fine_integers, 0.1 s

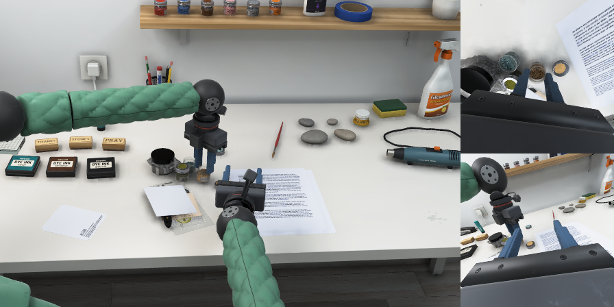R 969 -89 888, 83 56 0, 56 -83 0, 64. L 1029 84 800, 0 1 -100, -3 -100 -1, 32. Camera -76 -838 1754, 67 51 -54, 63 -78 5
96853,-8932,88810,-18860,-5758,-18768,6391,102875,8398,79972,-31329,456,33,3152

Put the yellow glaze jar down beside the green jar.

96862,-8882,88812,-18856,-5756,-18766,6391,102923,8418,79248,-31324,432,32,4652
